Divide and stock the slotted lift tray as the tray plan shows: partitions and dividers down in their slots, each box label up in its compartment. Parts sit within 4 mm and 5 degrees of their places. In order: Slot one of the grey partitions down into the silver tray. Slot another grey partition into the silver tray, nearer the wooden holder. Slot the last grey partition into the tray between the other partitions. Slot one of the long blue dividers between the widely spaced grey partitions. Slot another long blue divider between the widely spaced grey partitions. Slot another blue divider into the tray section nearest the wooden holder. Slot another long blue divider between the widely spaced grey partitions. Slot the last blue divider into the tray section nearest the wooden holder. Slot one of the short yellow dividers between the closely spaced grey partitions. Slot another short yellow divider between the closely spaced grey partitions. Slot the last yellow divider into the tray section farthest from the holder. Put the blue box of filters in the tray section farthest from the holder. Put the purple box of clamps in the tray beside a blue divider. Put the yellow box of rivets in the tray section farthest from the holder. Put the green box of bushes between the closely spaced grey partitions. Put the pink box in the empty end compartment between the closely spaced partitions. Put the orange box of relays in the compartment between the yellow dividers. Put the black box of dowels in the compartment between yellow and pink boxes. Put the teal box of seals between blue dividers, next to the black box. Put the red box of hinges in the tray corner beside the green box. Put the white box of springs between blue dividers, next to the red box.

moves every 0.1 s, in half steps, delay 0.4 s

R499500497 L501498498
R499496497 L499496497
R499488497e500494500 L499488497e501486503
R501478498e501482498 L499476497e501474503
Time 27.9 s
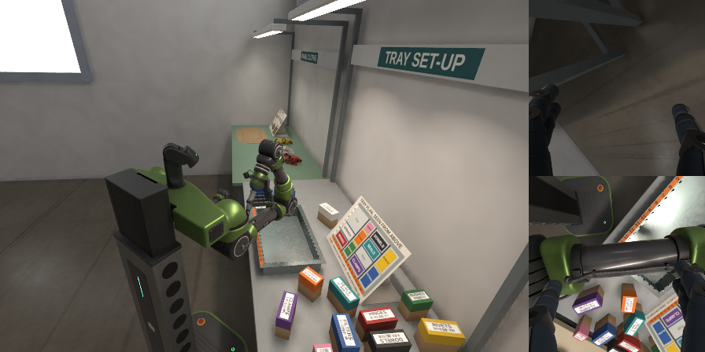C527 R495648475500600500559500581126t500425646i512574647m488574647e524672515 L424797660513588546444545430126t500575645i512426647m488426647e399734564

R499466496e501470498 L501464498e501460503
R499456496e500460500 L501454498e501454503
R499446497e500450500 L501444498e501450503
R501438498e500444500 L499436497e501448503
R501440498e500444500 L499438497e501446503
R499446496e500450500 L498444499e501446503
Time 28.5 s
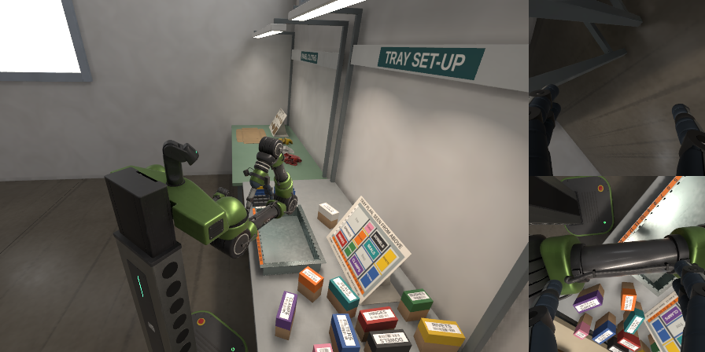C527 R495644475500600500559500581126t500425646i512574647m488574647e524666515 L424792660513588546444545430126t500575645i512426647m488426647e399729564

R499450497e500454500 L498448499e501448504
R499454497e500458500 L501452498e501450503
R499456497e500460500 L501454498e501450503
R499454497e500458500 L501452498e501450503
R499452496e500458500 L499450497e501450503
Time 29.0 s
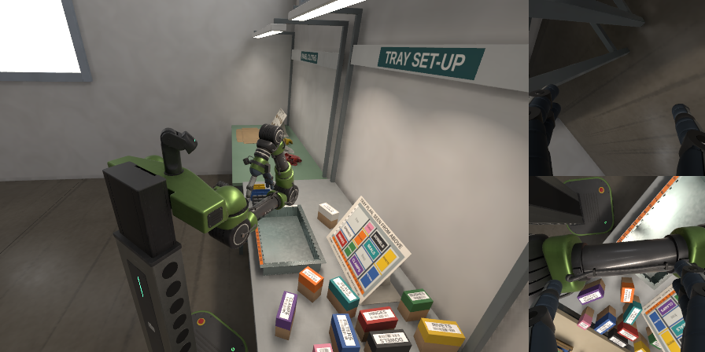C527 R495631475500600500559500581126t500425646i512574647m488574647e525653515 L424779660513588546444545430126t500575645i512426647m488426647e399717564

R499450496e500454500 L499448497e501448503
R499450496e500454500 L499448497e501448503
R501452498e500458500 L501450498e501448503
R501452498e500458500 L501450498e501448503
R501452498e500458500 L501450498e501448503
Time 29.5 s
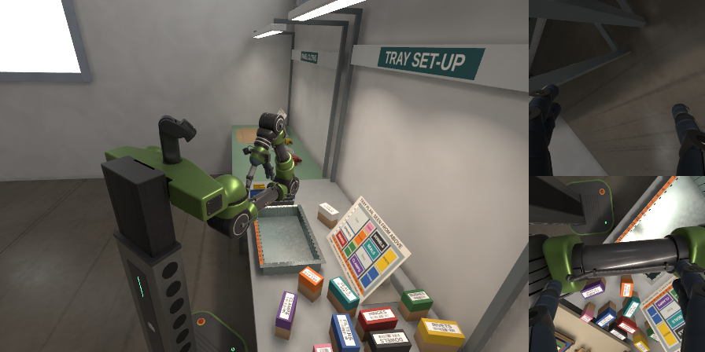C527 R495620475500600500559500581126t500425646i512574647m488574647e524642515 L424768660513588546444545430126t500575645i512426647m488426647e399707564

R499452497e500456500 L499450497e501448503
R499452497e500456500 L499450497e501448503
R499452496e500456500 L499450497e501448504
R499452496e500456500 L499450497e503448505
R499452496e500456500 L501450498e503448505
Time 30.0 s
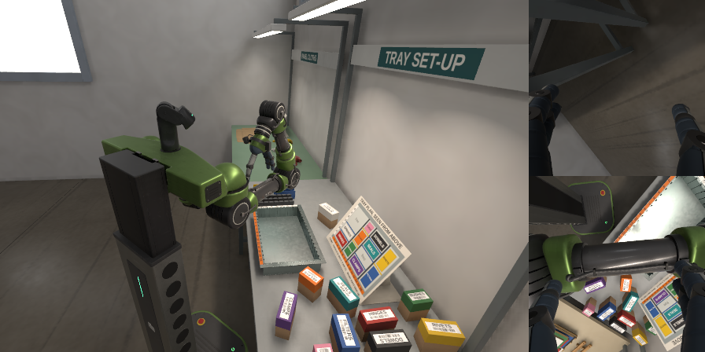C527 R495609475500600500559500581126t500425646i512574647m488574647e525631515 L424757660513588546444545430126t500575645i512426647m488426647e399695564

R499454497e500458500 L501452498e503448505
R499460497e500466500 L501460498e503448505
R499470497e498476499 L499470497e501454504
L499482497e501470504
hold
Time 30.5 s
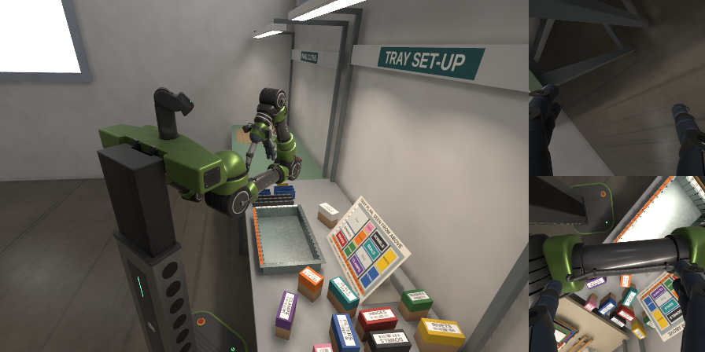C527 R495598475500600500559500581126t500425646i512574647m488574647e525620515 L424746660513588546444545430126t500575645i512426647m488426647e399684564

hold
hold
hold
hold
R499494496 L499494497
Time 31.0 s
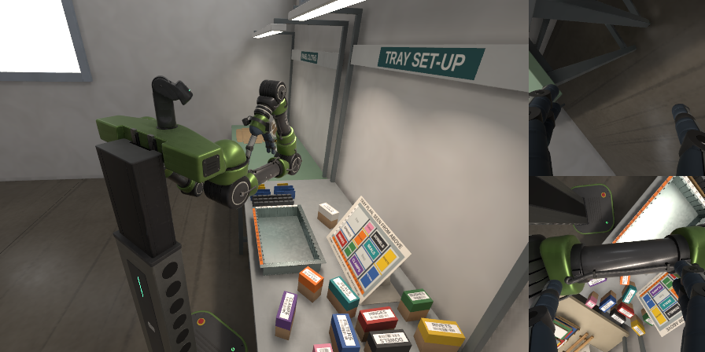C527 R495593475500600500559500581126t500425646i512574647m488574647e524617515 L424741660513588546444545430126t500575645i512426647m488426647e399679564

R499488496e501492498 L499486497e501486503
R501476498e500482500 L499476497e501474503
R499466497e500470500 L499464497e503460505
R499454496e500460500 L499454497e503452505
R499444496e500450500 L501442498e503448503
R499440496e500446500 L501438498e503448503
R499446497e500452500 L501444498e503450503
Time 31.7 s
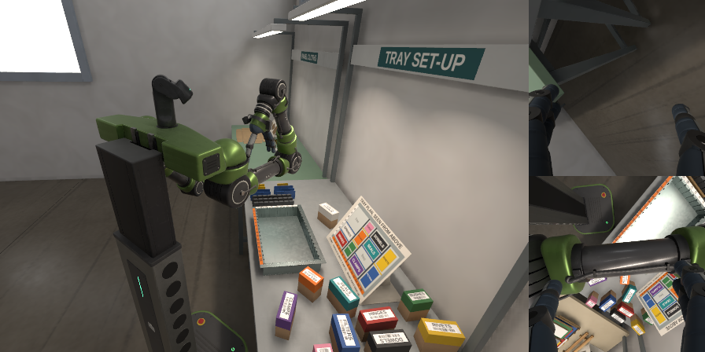C527 R495590475500600500559500581126t500425646i512574647m488574647e524613515 L424738660513588546444545430126t500575645i512426647m488426647e399676564

R499452497e500456500 L499448497e501452503
R499456497e500460500 L499452497e501452503
R499454496e500458500 L499452497e501450503
R499454496e500458500 L499454497e503448503
R499452496e500456500 L499450497e503448503
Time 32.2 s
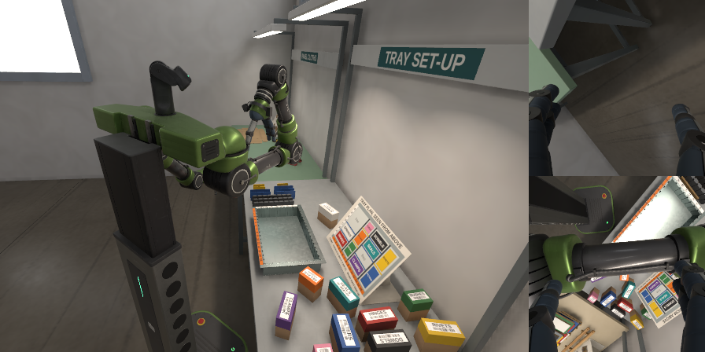C527 R495578475500600500559500581126t500425646i512574647m488574647e524600515 L424726660513588546444545430126t500575645i512426647m488426647e399665564

R499452497e500458500 L501450498e503448503
R499454497e500460500 L501452498e503448503
R501452498e500458500 L501450498e503448503
R501454496e501458498 L499452497e501448503
R499452496e501456498 L499450496e501448503
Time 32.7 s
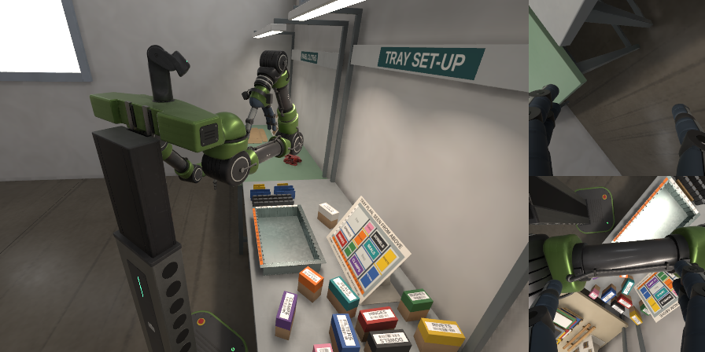C527 R495567475500600500559500581126t500425646i512574647m488574647e524589515 L424716660513588546444545430126t500575645i512426647m488426647e399654564

R499452496e500456500 L499450496e501448503
R499450496e500456500 L499448497e503448505
R499452496e500458500 L499450497e503448505
R499452497e500458500 L499450497e503448505
R499450497e500456500 L501450498e503448505
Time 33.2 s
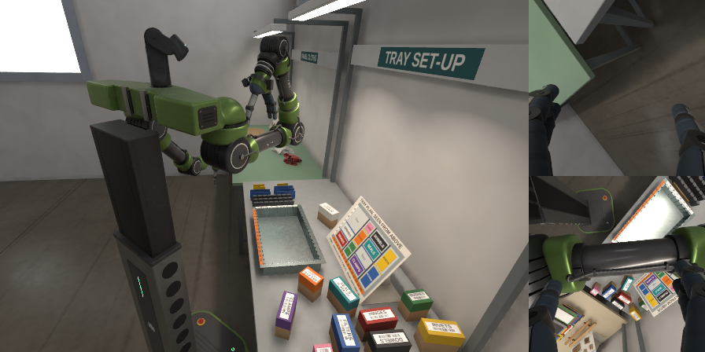C527 R495556475500600500559500581126t500425646i512574647m488574647e525579515 L424705660513588546444545430126t500575645i512426647m488426647e399643564

R499454497e500458500 L501452498e503450505
R499456496e500460500 L499454497e503450505
R499458496e500464500 L499456496e501450503
R499464496e501470498 L499462496e503448505
R499474496e500480500 L499472496e503458505
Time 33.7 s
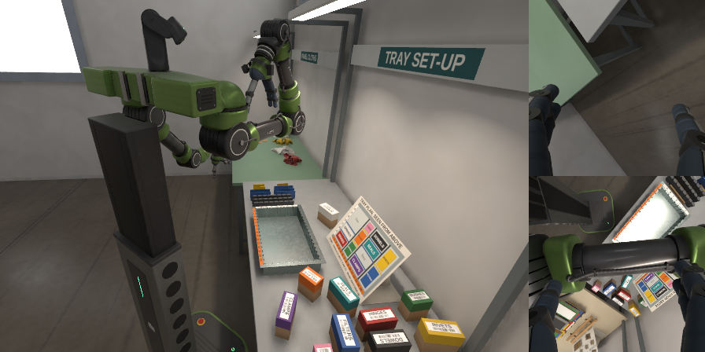C527 R495545475500600500559500581126t500425646i512574647m488574647e525568515 L424694660513588546444545430126t500575645i512426647m488426647e399632564

hold
hold
hold
hold
hold
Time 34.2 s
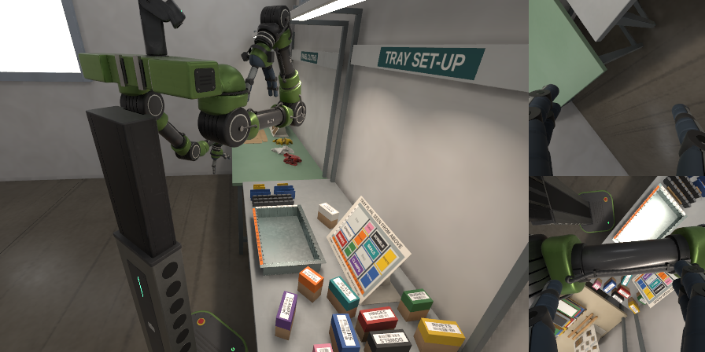C527 R495537475500600500559500581126t500425646i512574647m488574647e524561515 L424686660513588546444545430126t500575645i512426647m488426647e399623564

L499496497
hold
B501502495
B502505486
B504509474
B505512464
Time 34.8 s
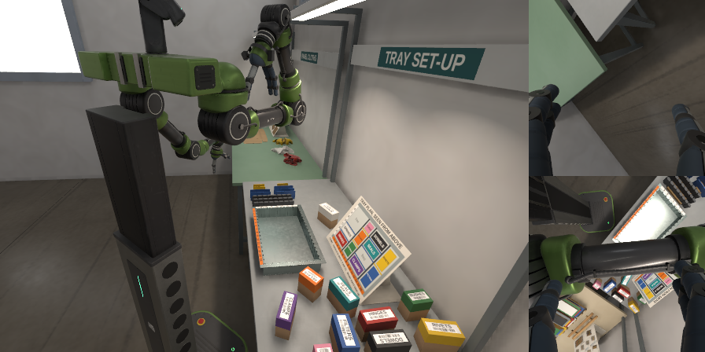C527 R495537475500600500559500581126t500425646i512574647m488574647e524561515 L424686660513588546444545430126t500575645i512426647m488426647e399623564

B507516454
R498498500 B509519445
B510522438
B511523432
B512524427
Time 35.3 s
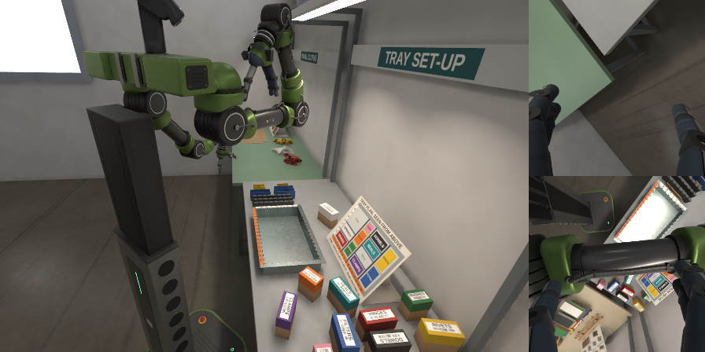C527 R494537472500600500566500575126t500425646i512574647m488574647e528561507 L440685662517588545438545435126t500575645i512426647m488426647e408623570

B513526423
B513527422
B513526422
B513525424
B512524428
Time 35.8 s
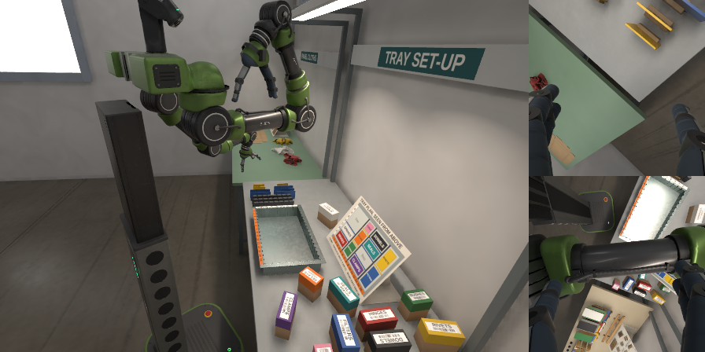C527 R490537464500600500583500556126t500425646i512574647m488574647e531561489 L486685661528588539424545453126t500575645i512426647m488426647e433623580

B511523433
B509521439
B508518447
B507515456
B506512466
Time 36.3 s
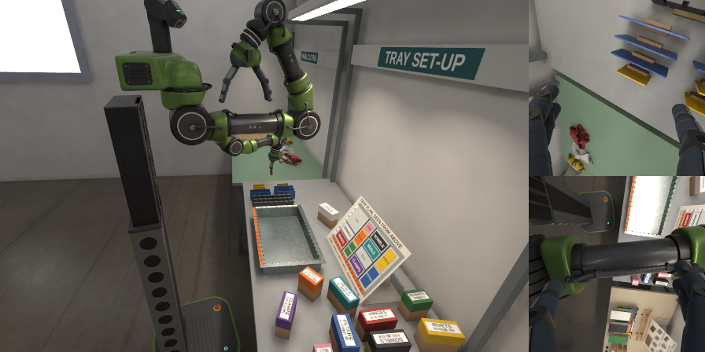C527 R483537456500600500595500530126t500425646i512574647m488574647e530560468 L535686646538588529414545477126t500575645i512426647m488426647e461623584

B503508476
B502504487
hold
hold
hold
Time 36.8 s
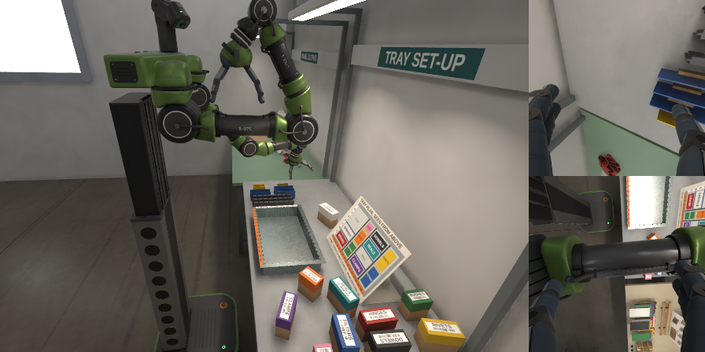C527 R478537452500600500599500513126t500425646i512574647m488574647e526560457 L562685630542588522411545492126t500575645i512426647m488426647e476623582

hold
hold
E502501
E519508
E549520
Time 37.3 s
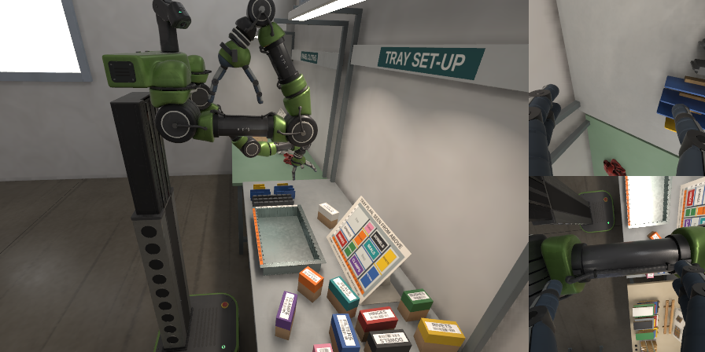C527 R477537451500600500599500512126t500425646i512574647m488574647e526560457 L564685629543588522411545493126t500575645i512426647m488426647e477623582

E581534
E602543
E604544
E586536
E553523
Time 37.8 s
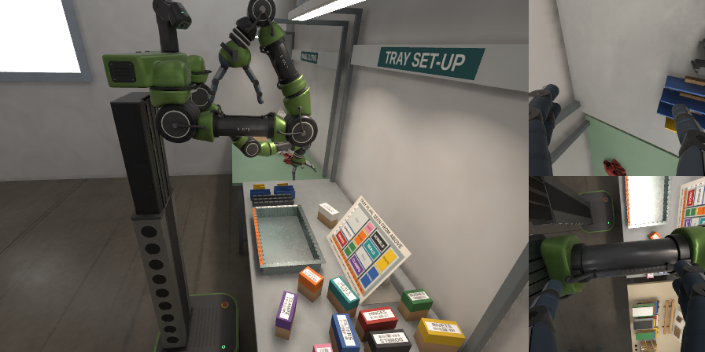C527 R477537451500600500599500512126t500425646i512574647m488574647e526560457 L564685629543588522411545493126t500575645i512426647m488426647e477623582

hold
hold
hold
hold
hold
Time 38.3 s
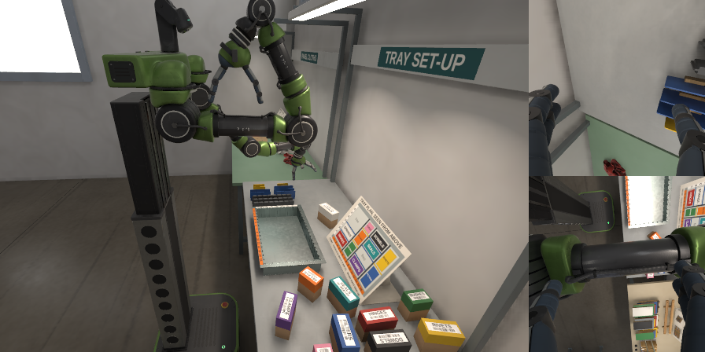C527 R477537451500600500599500512126t500425646i512574647m488574647e526560457 L564685629543588522411545493126t500575645i512426647m488426647e477623582

hold
R509510483495496514500 L487502493504510502500t500495500i500505500m500505500
R523520466488494527500 L475506488506518504500t500488500i500512500m500512500
R532528454485492537500 L469510484508526505500t500488500i500512500m500512500
R532528452485490539500 L469508484508526505500t500489500i500511500m500511500
R530530452487490539500 L467508483507526507500t500489500i500511500m500511500
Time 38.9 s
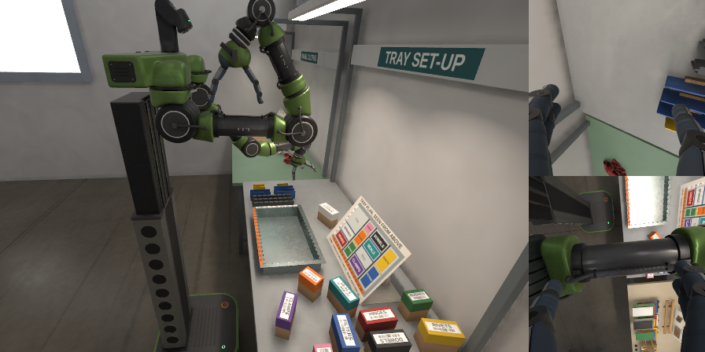C527 R478537451498600499599502513126t500425646i512574647m488574647e526562456 L564685629543588521411545495126t500574646i512427647m488427647e476624581

R526530452489490539500 L465508483507526507500t500489500i500511500m500511500
R524532454491490539500 L463510481508528507500t500489500i500511500m500511500
R522532454491488539500 L463510481508528507500t500489500i500511500m500511500
R520534453493488540500 L463510481508526507500t500489500i500511500m500511500
R520534451493490540500 L465510481508526507500t500489500i500511500m500511500
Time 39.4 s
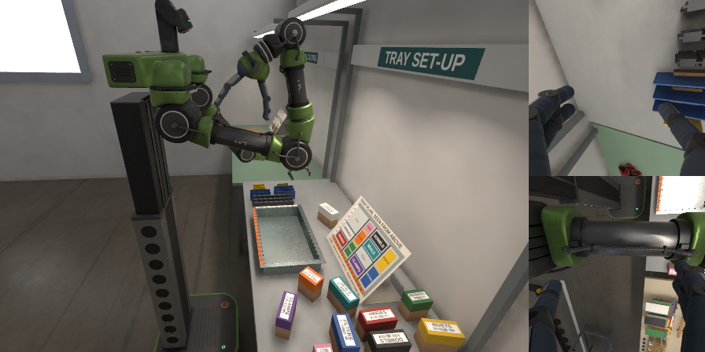C527 R485544440468594487592534518126t500425646i512574647m488574647e522583450 L557688625543589518410540516091t500555646i512447647m488447647e469630577

R518534451495490540500 L465510481507526507500t500489500i500512500m500512500
R516534451497490540500 L465510481507526507500t500488500i500512500m500512500
R512534453499490542500 L463510481507526507500t500488500i500512500m500512500
R510536453499490542500 L463510481507526507500t500487500i500513500m500513500
R510534453499490542500 L465508481507526507500t500497499i500502499m500502499
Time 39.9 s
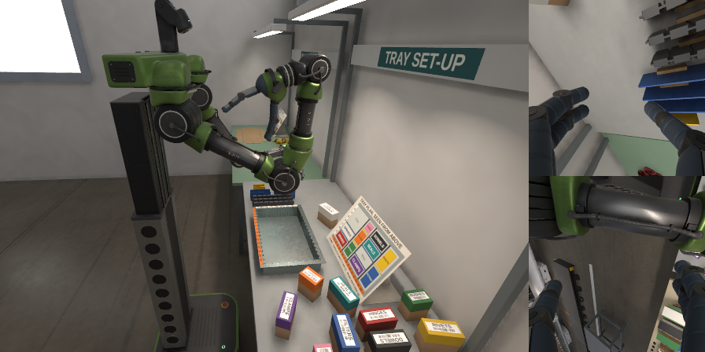C527 R489552429441578479575563522126t500425646i512574647m488574647e513602445 L549691621541590514414534537058t500538646i512463647m488463647e461636573

R508534452499490540500 L465508481507526507500t500491497i500507498m500507498
R508534452501492540500 L466510479507528509500t500496500i500504500m500504500
R506534452501492540500 L465510481507528509500
R504532450503492542500 L465508481507526507500t500499501i500503501m500503501
R504532450503490542500 L465508483507526507500t500491497i500507498m500507498
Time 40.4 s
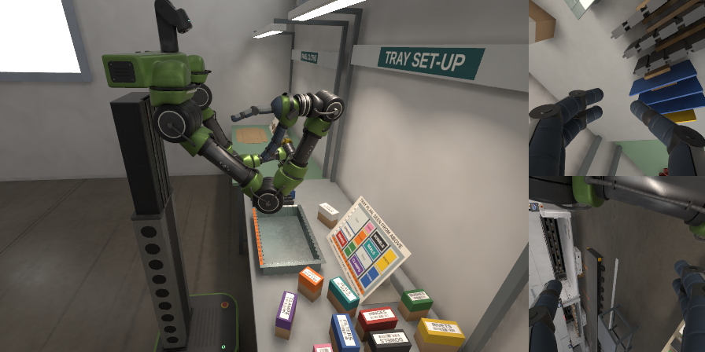C527 R492559418420554473548584526126t500425646i512574647m488574647e501618441 L541693616539592511422527556031t500524645i512476646m488476646e452641569

R502532452503490540500 L465508481507526507500t500499500i500501500m500501500
R502530454503492540500 L467508483507526507500
R504530454505492541500 L467510483507526509500i500498501m500498501
R504530452505492541500 L469510484507526509500
R504528454505490541500 L469508484507526507500
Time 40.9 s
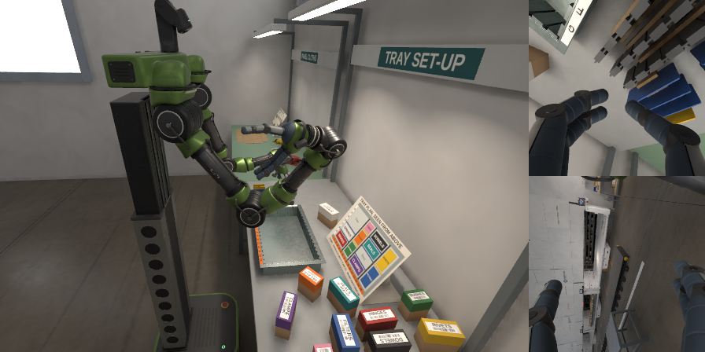C527 R494566406409525468516594530126t500425646i512574647m488574647e487630438 L533695612535593508435518574016t500516644i512483646m488483646e444644565

R504528454505490543500 L469508484508526507500
R504528454505490543500 L471506486507526507500
R506528454505490541500 L471508486507526507500
R507526456505490541500 L471508486507526507500
R509526459507490541500 L471508486508526507500
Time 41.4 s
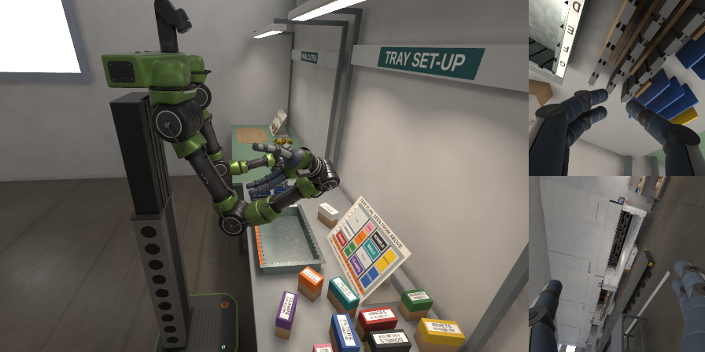C527 R495572396407496463482593533126t500425646i512574647m488574647e473638437 L527698608531595507451510586021t500519645i512481647m488481647e436646561

R509526459507490541500 L473506486507528507500
R511526461507488541500 L475506486507528507500
R513526461507488541500 L475508486507526507500
R515526463507488541500 L475512488507524507500
R517528465507488541500 L481526490506518504500
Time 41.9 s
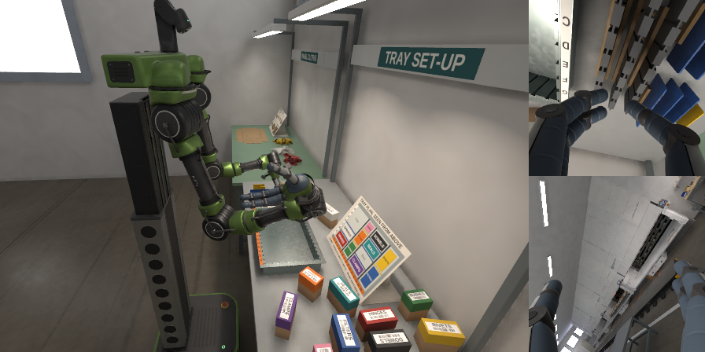C527 R498578385416468455451580535126t500425646i512574647m488574647e459643438 L520700605527596506470502595021t500519645i512481647m488481647e428647558

R519528467507486541500 L488540495504512502500
R522530470507486541500 L494550498
R524530472507486541500 L496550500
R526530474507486541500 L498532500
R526530474507486541500 L498514500
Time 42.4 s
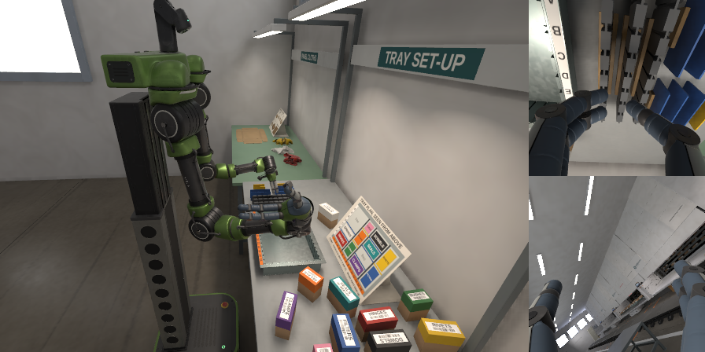C527 R502584376435446446425557533126t500425646i512574647m488574647e447646441 L516704602523597507487496599021t500519645i512481647m488481647e422647556

R528532478507486539500
R528534480507486539500
R529536482507484541500
R531538484507484541500
R533538487507484541500
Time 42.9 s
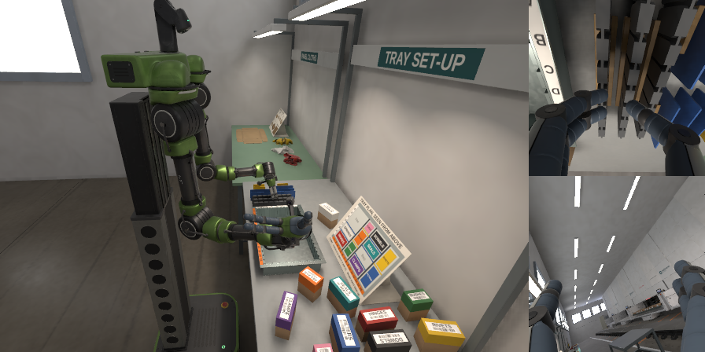C527 R510591370462432437408528526126t500425646i512574647m488574647e437647444 L516711602523597507487496599021t500519645i512481647m488481647e422647556

R533540491507486539500
R531542492507486539500
R531542494507484541500
R530544496507484541500
R530546498507486541500
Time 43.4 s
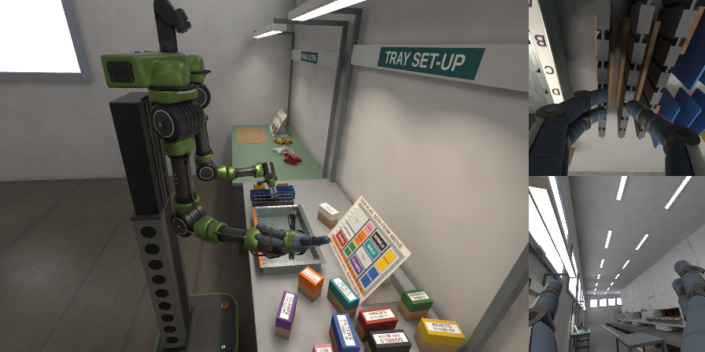C527 R518600366492428431401496515126t500425646i512574647m488574647e429647448 L516711602523597507487496599021t500519645i512481647m488481647e422647556

R528546500507486539500
R526548502507484539500
R524548504507484541500
R520552504507486541500
R518552503507488541500
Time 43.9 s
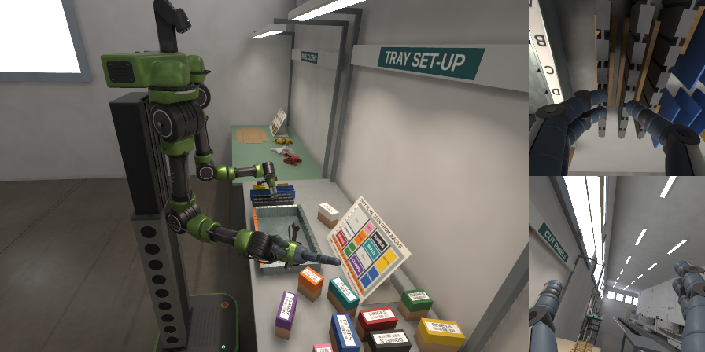C527 R527610365522434428406465503126t500425646i512574647m488574647e424647451 L516711602523597507487496599021t500519645i512481647m488481647e423647556

R514554503507488541500
R512554505507488541500
R507554507507488541500
R502554506507490541500
R498552506507490539500
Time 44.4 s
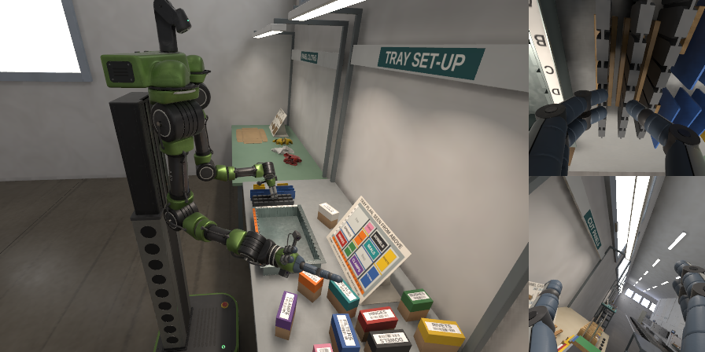C527 R533623366549449429423437491126t500425646i512574647m488574647e421646454 L516711602523597507487496599021t500519645i512481647m488481647e423647556

R496534504506494527500
hold
hold
R498500500
R498500500500500500500
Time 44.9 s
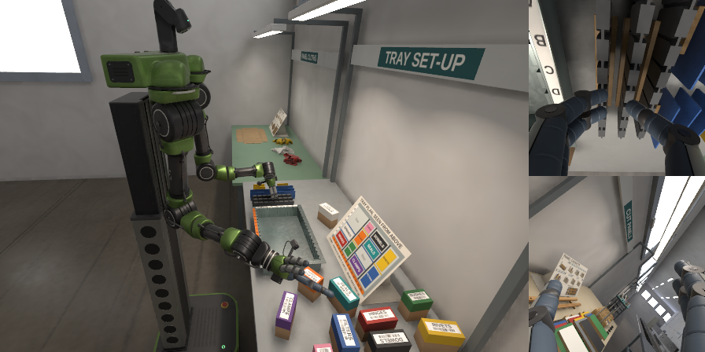C527 R534635368567470432445418482126t500425646i512574647m488574647e420646456 L516711602523597507487496599021t500519645i512481647m488481647e423647556

hold
hold
R496498500
L496498500
R496498500
R496498500
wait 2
R494518502503496514500
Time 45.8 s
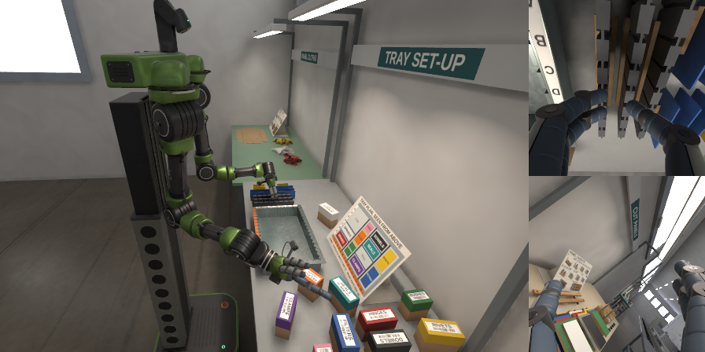C527 R534636368567472432447417482126t500425646i512574647m488574647e420646456 L515711602523597507487496599021t500519645i512481647m488481647e422647556

R490538505506494531500
R482550505507492539500
R476552504507494541500
R470552504509494543500
R466548503509496543500
R460546503511496543500
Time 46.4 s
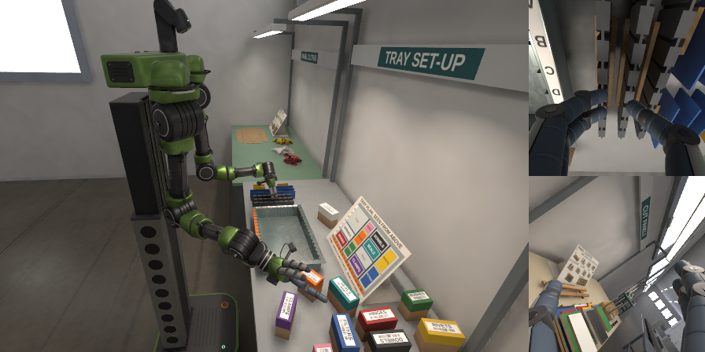C527 R533641368573484433460411478126t500425646i512574647m488574647e420646457 L515711602523597507487496599021t500519645i512481647m488481647e422647556

R456544502511498541500
R448540502511498541500
R444538502513500541500
R438534503513502541500
R434530503513504541500
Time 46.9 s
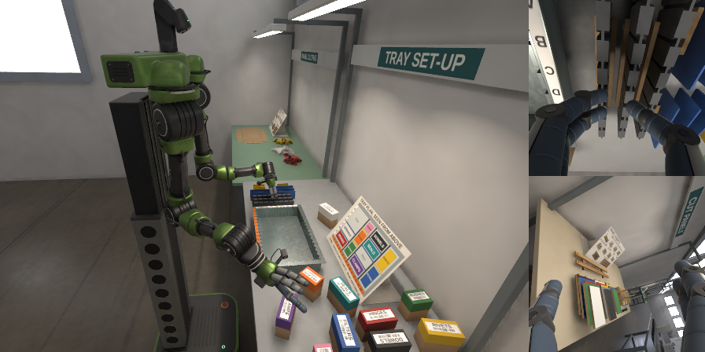C527 R525654369576514436492405470126t500425646i512574647m488574647e420646458 L515711602523597507487496599021t500519645i512481647m488481647e422647556

R429524504513504541500
R425520506515506541500
R421516508515508539500
R425512508515508537500
R448506504510506525500
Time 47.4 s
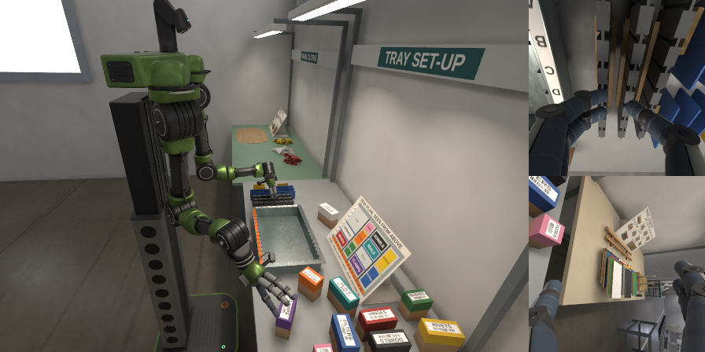C527 R511662370566543439523411461126t500425646i512574647m488574647e421646458 L515711602523597507487496599021t500519645i512481647m488481647e422647556

R474502500505504512500
R492500499502502504500
hold
hold
L498502480
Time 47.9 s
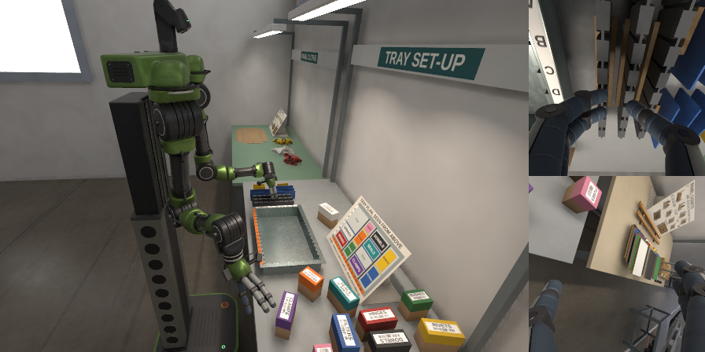C527 R497666372551563441541422452126t500425646i512574647m488574647e423646457 L515711602523597507487496599021t500519645i512481647m488481647e422647556

L495506463
L495518465
L497528484
L498540496
L500544500t500496500i500504500m500504500
